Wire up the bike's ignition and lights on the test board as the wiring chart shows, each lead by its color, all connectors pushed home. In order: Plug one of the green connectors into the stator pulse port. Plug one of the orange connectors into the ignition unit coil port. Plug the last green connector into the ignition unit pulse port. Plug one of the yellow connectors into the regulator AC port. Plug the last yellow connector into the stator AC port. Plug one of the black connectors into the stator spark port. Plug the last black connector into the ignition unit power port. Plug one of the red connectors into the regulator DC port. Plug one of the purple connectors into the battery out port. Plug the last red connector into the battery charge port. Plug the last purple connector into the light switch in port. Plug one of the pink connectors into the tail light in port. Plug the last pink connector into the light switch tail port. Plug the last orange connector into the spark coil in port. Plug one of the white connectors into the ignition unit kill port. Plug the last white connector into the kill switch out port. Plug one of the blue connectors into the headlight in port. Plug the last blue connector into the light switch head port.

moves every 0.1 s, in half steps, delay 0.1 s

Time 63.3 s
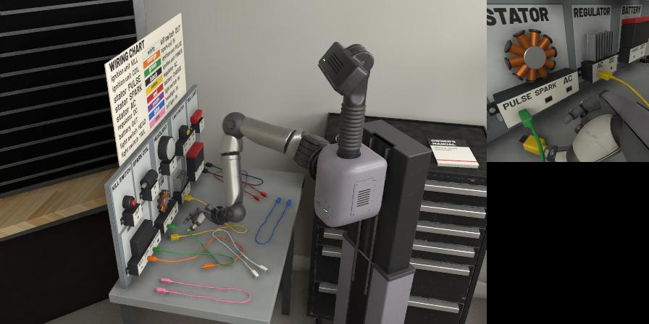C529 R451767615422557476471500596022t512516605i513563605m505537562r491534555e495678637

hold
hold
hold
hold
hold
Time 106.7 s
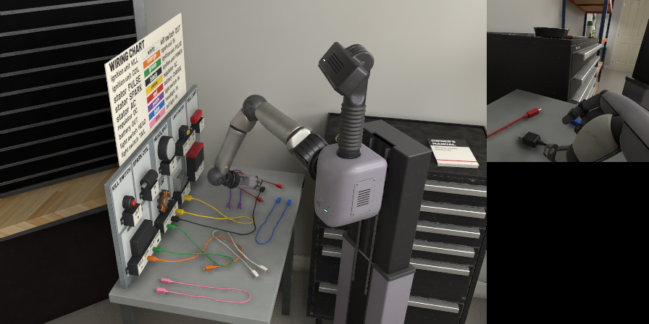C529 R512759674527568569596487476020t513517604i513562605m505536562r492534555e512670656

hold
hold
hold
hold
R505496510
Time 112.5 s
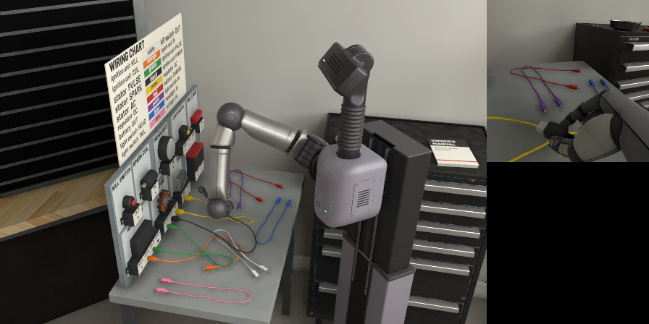C529 R478755623456571555578500562006t513527604i513553605m506538553r492535547e492659612

R415504367503450503500
R413506373503446503500
R410508381503442503500
R409514399503438505500
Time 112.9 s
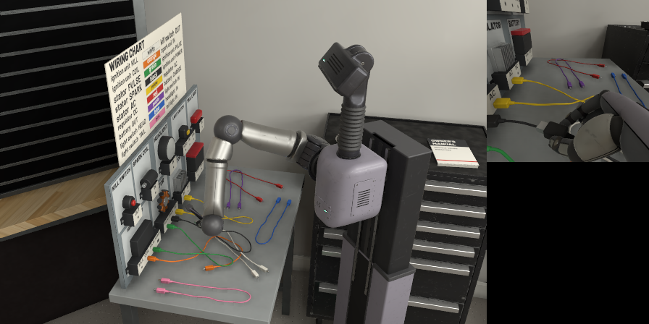C529 R463756602442569543558499581006t513527604i513553605m506538553r492535547e490663596

R408520426503438505500
R412526455501444504500
R418530482501458503500
R431528499499474502500
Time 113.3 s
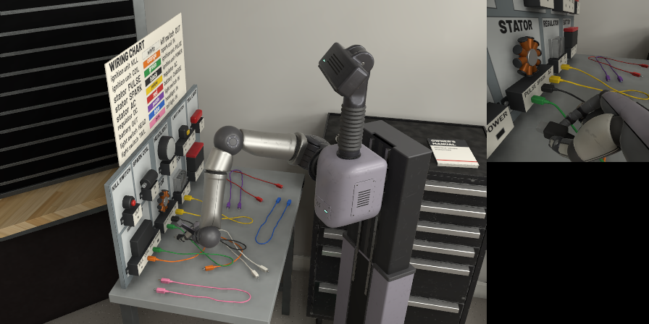C529 R449760589430568523530499595006t513527604i513553605m506538553r492535547e490667587

R447522508
R466514508499494502500
R481506507
hold
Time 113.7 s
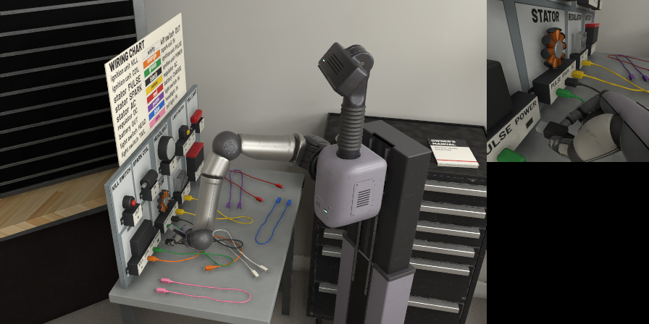C529 R440763590428567517522499598006t513527604i513553605m506538553r492535547e489672587

R499500502
hold
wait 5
R498496499500502500500
R494496500
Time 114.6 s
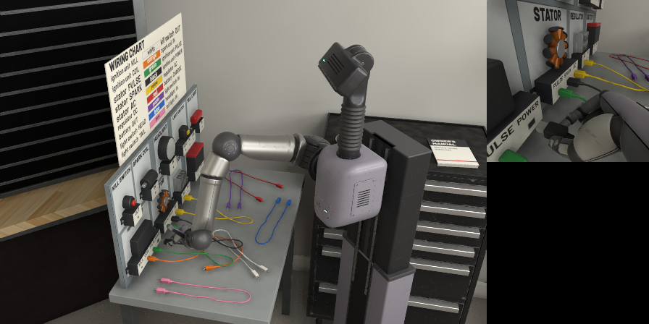C529 R439764590427567516522500598006t513527604i513553605m506538553r492535547e489672587

R489496501
R491498501
R491498501
R491498501
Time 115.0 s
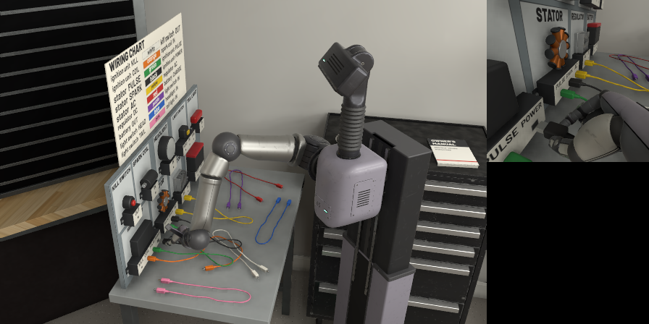C529 R438764590428567517523500597006t513527604i513553605m506538553r492535547e489673587

R491496501
R491498501
hold
hold
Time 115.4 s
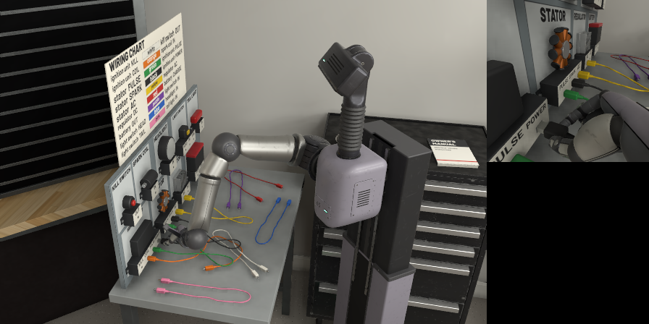C529 R436764591428567517523500597005t513527604i513553605m506538553r492535547e489673588

Rt503517494i503482493r500501500
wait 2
R498498499497502501500
R496498499496504501500t504527488i505474487
R494498498496506501500t506533483i507468482
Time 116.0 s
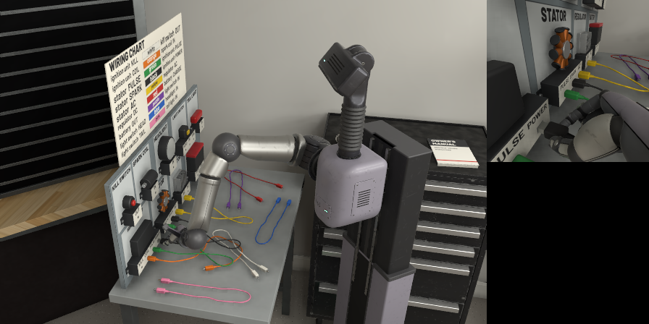C529 R436764591428567517523500597006t513527604i513553605m506538553r492536547e489673588

R490498499498506499500t506534482i507467481
R487498500500508500500i507467481
R487498500
R485500500500508500500
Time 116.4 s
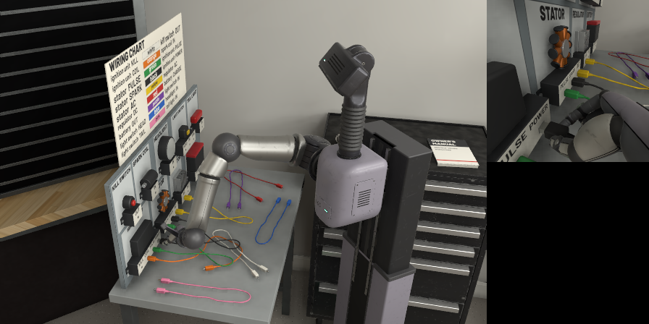C529 R435763590429567518526501597005t513528604i513553605m506538553r492536547e488674588

R487500500
R487500500499504502500
hold
hold
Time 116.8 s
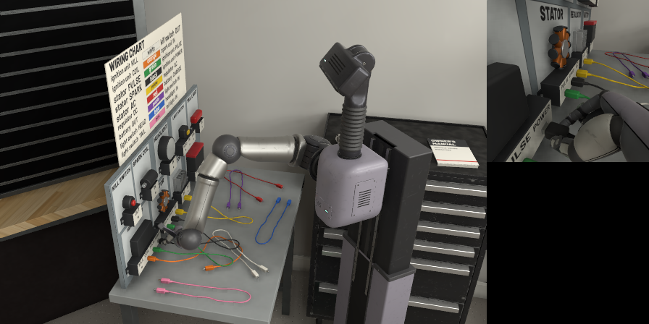C529 R434764590429568521530501596005t512528604i513553605m506538553r492536547e488675588

hold
R487500502502504501500
R485500501502508501500
R480500502500510500500
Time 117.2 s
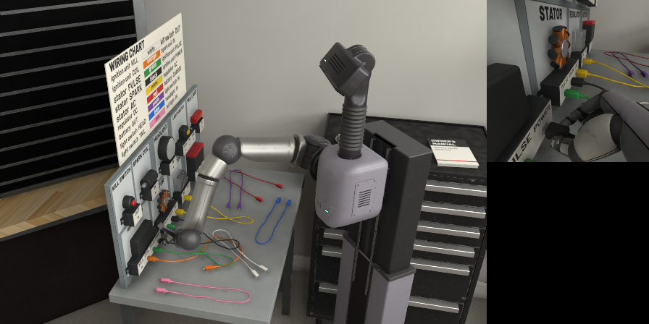C529 R434764591430567522531501595004t511528604i513553605m506538553r492536547e488676588

R480502502500508500500
R480502502499506502500
Rt510533482
hold
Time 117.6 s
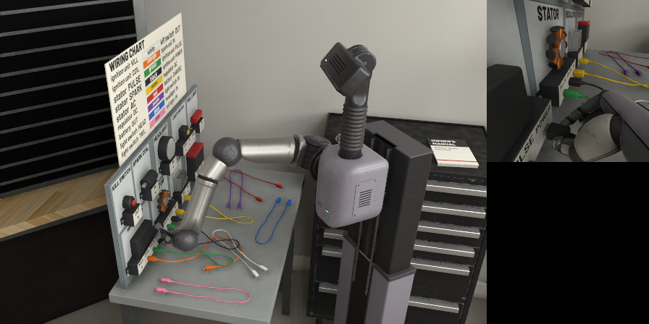C529 R434763590431568525535501593004t510529603i513553605m506538553r492536547e488677588

Rt507533482
hold
hold
hold
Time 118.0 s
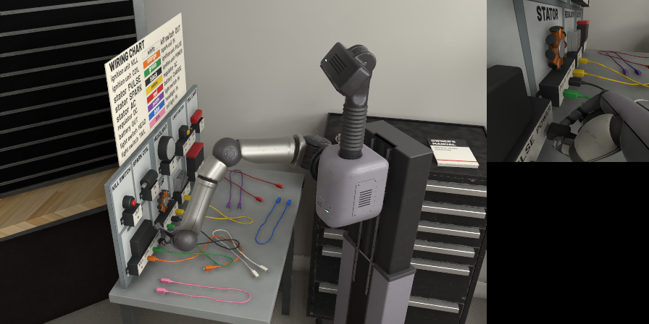C529 R433763591431567526536502593004t509529603i513553605m506538553r492536547e488678587

R482502505500502500500
hold
R482502503
R482502503
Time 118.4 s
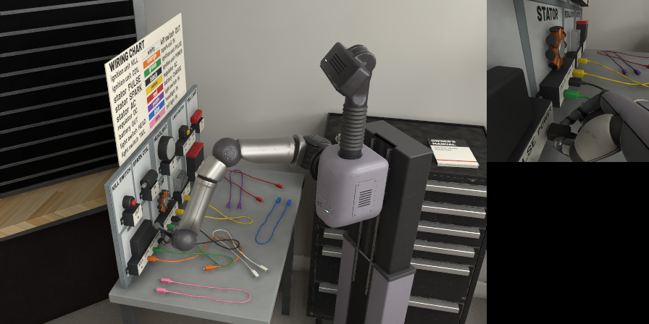C529 R433763591431568526537502593003t508530603i513554605m506538553r492536547e488678588

hold
hold
R482502503
R480500502
R479500501t511531483
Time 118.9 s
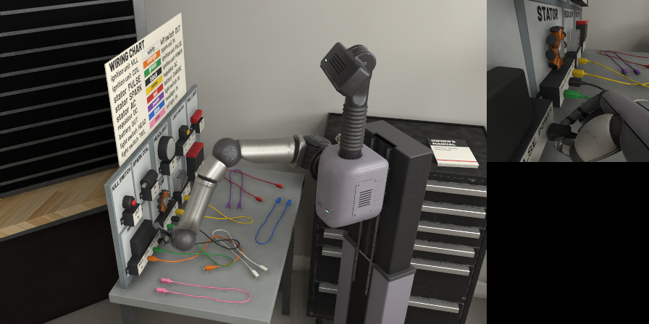C529 R433763591431568526537502593003t508530603i513554605m506538553r492536547e488678588

Rt509531483
hold
hold
R489502501t507525489i505472487
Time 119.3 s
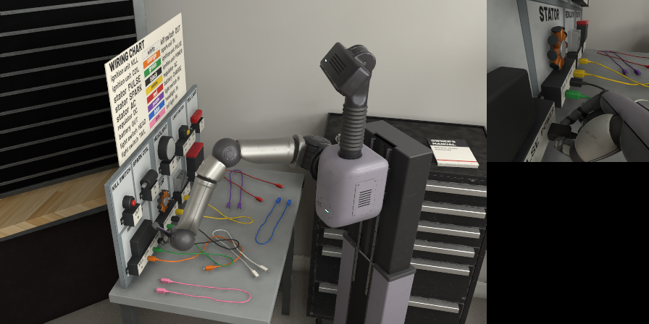C529 R432763591432568527538502593003t507530602i513554605m506538553r492536547e488678588

R497502501t503509497i502490497
R502502501t500499500i500501500
R508498501t500498500i500502500
R518484497502500501500t500497500i500503500
R532466493501498503500t500496500i500503500
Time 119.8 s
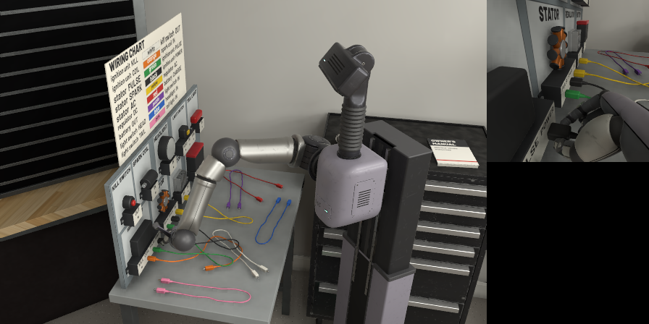C529 R432763591431568526537502593006t507528603i513556605m506538553r492536547e488677588

R551450498504486508500t503492501i500504500m500499504r500499504
R568448509506470514500t505492501i500501500m500499506
R579464536506448521500t504495501m500499507r500499504
R581486562505432525500t503498501m499500505r500499504
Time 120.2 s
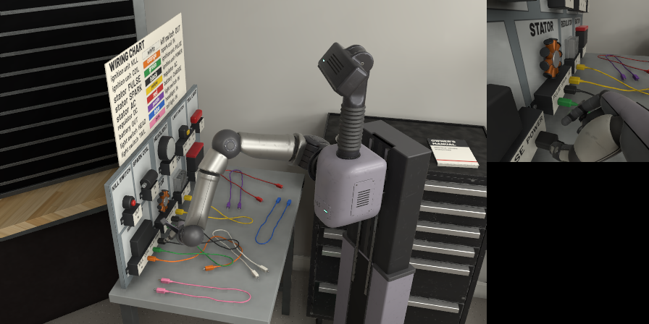C529 R438757591427565523531501595015t509521603i513560605m506537556r492535550e489669588

R582502585503422522500m499500504r500499504
R582512598501418515500m500500502r500499504
R582516604499416510500
R581516608496416505500
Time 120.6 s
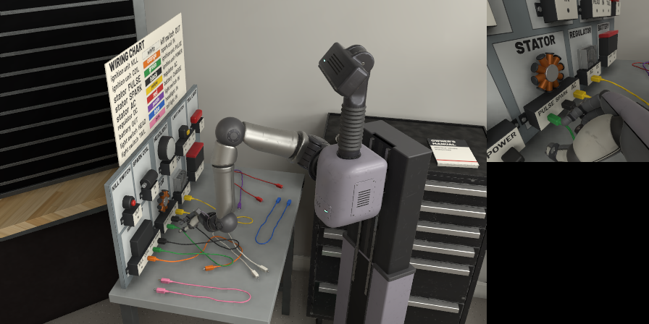C529 R450756602416554493492499600016t512519604i513559605m505536562r492534554e491662591

R578514609496416501500
R578510611496416499500
R576506611499416497500m500500501
R575504612502416494500e485606567
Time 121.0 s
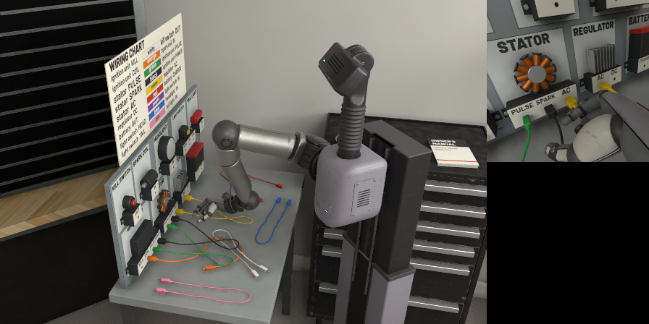C529 R461758619426552456449499586016t512519604i513559605m506536562r492534556e488670600

R573500612504416493500e496598585
R573496612506416494500e509578610
R572494609508416494500e523550629
R572494609510416495500e537528638
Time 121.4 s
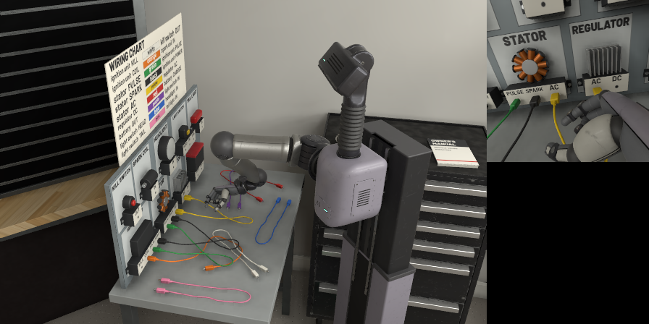C529 R473759636454554429416500554016t512519604i513559605m506536562r492534556e486684613

R573496606510416495500e549518635
R572498603511414497500e559514630
R571500599511414499500e568512623
R570502596513412500500e575508614
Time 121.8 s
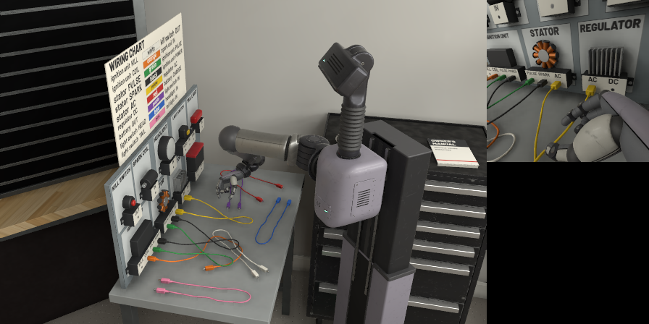C529 R485758653491558419401500511016t512519604i513559605m506536562r492534556e492688634

R568504589512412502500e580508604
R566508582513412504500e582512592
R565510573513416506500e580518578
R561514564513422506500e574522564
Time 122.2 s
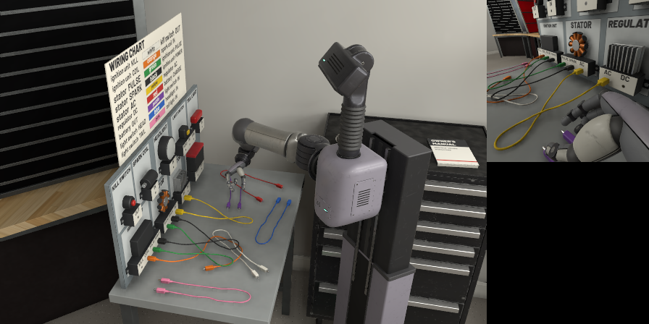C529 R496759668528563427407499463016t512519604i513559605m506536562r492534556e504690651

R557522550511438506500e562528547
R551528537509454505500
R540530519506474502500
R526528504
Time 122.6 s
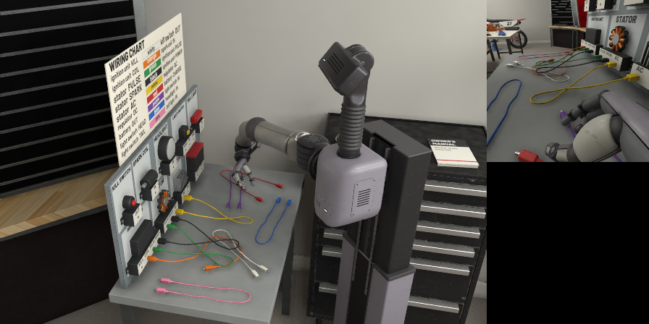C529 R506763677550567446427499432016t512519604i513559605m506536562r492534556e515694660

R514520494
R506510494
hold
hold
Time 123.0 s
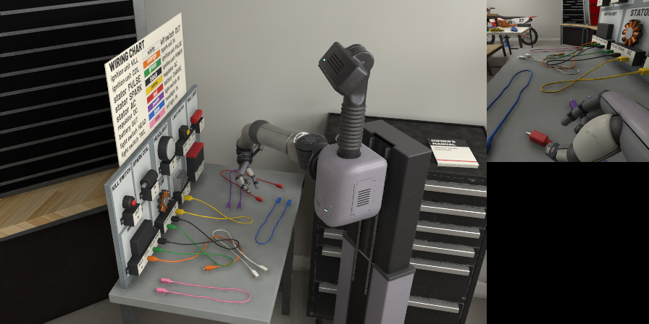C529 R510767678553568449431500428016t512519604i513559605m506536562r492534556e517697661

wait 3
R499496496
R498496493
hold
hold
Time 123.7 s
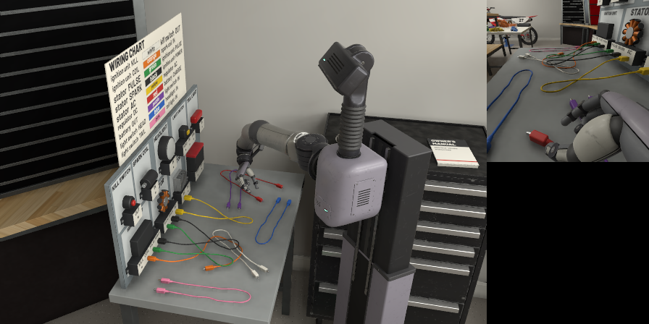C529 R510767678553568449431500428016t512519604i513559605m506536562r492534556e516697661

hold
hold
R511494487
R522492478
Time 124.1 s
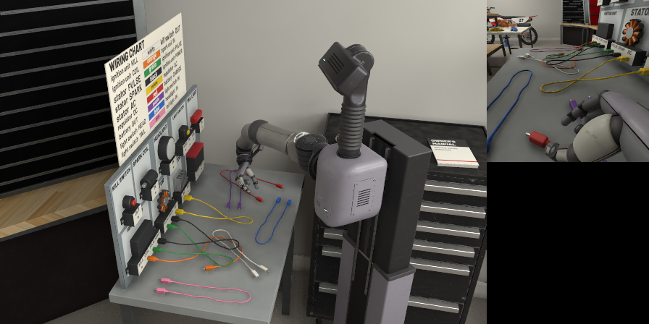C529 R510767678553568449431500428016t512519604i513559605m506536562r492534556e516696661

R529500469
R531514468
R524530476
R515538486
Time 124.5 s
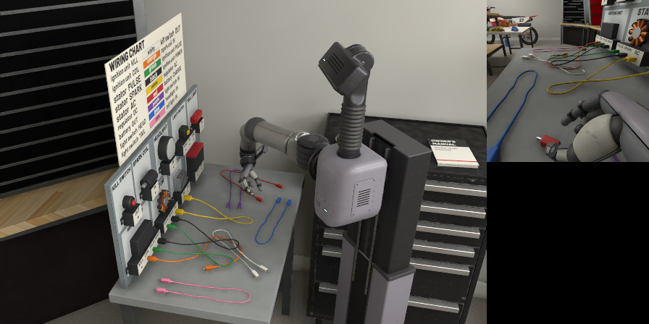C529 R514768674553568449431500428016t512519604i513559605m506536562r492534556e513693659

R508534494e525518514
R503524497e523514514
R501514498
hold
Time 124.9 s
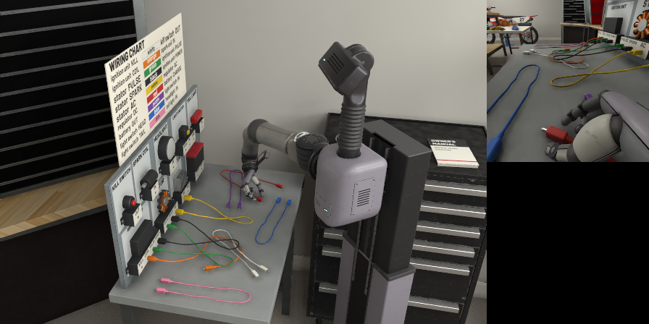C529 R515774673553568449431500428016t512519604i513559605m506536562r492534556e516695660

hold
hold
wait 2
Rt500505500i500495500
hold
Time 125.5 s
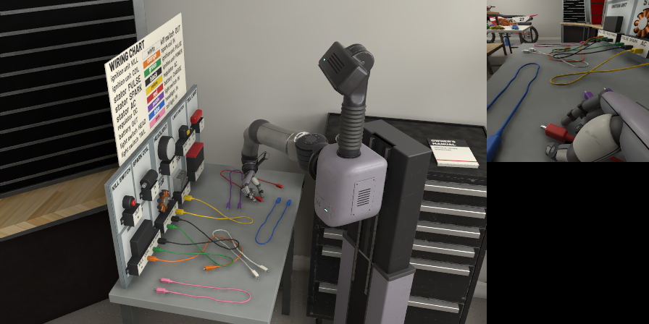C529 R515774673553568449431500428016t512519604i513559605m506536562r492534556e517696661

Rt500505500i500495500
Rt500504500i500495500
Rt500504500i500495500
Rt500504500i500495500
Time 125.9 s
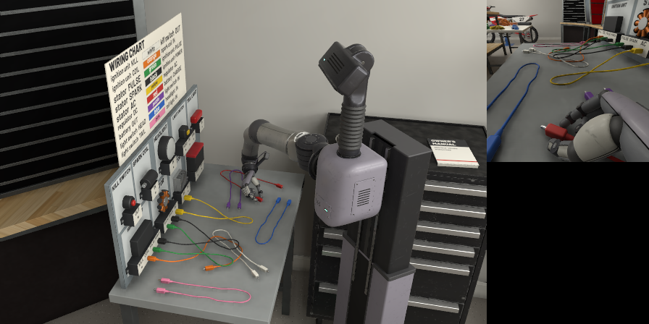C529 R515774673553568449431500428008t512524604i513554605m506536562r492534556e517696661

Rt500504500i500495500
Rt500505500i500498500
Rt500507498i501493498m500500499r500500499
Rt501514495i502486494m500500498r500500497
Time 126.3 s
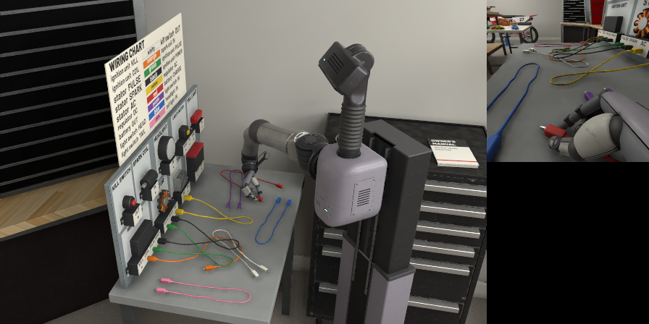C529 R515774673553568449431500428003t513528605i513550606m506536563r492534556e517696661

Rt502519492i504480491m500500497
hold
Rt503520492i504481492m500500497r500500498
Rm500500497r500500498
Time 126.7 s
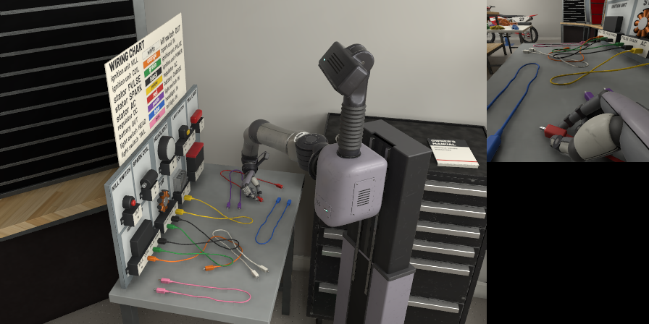C529 R515774673553568449431500428001t512529604i513549605m506536560r492534553e517696661

Rr500500498
Rm500500497r500500498
hold
Ri504480491m500500497r500500498
hold
R499488496
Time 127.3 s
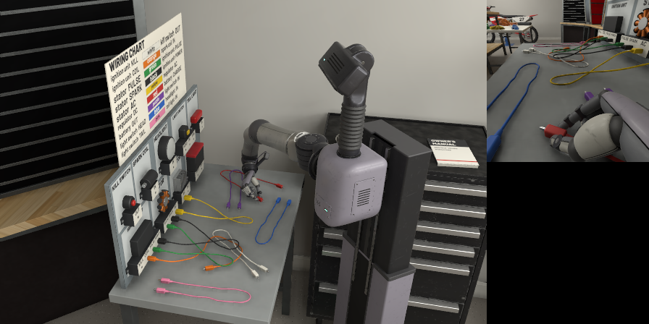C529 R515774673553568449431500428001t513529604i513549605m506536555r492534549e517696661

R501466496m500501498r500501499
R499442496500506500500
R497418497500520500500
R492412499500542500500
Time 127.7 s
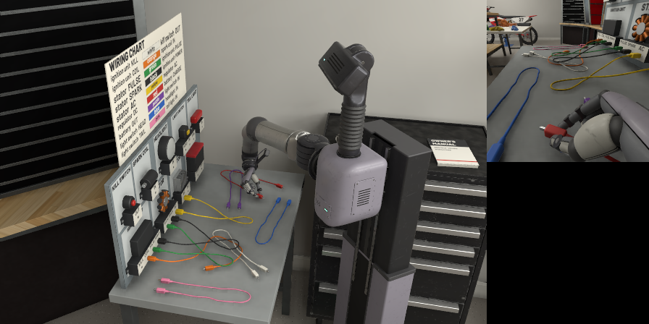C529 R515769673552568448430500429002t513529604i513549605m506537553r492535548e514693660

R484420499500568500500r500501499
R475438498500586500500
R463456497500596500500
R452472493500600500500
